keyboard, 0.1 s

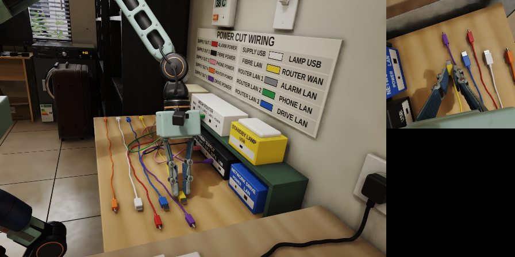R -1 359 536, 12 94 -31, -94 0 -34, 15. Camera 1129, 3 36 93, 100 -8 0

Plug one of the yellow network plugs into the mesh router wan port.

> r16 q1 x15
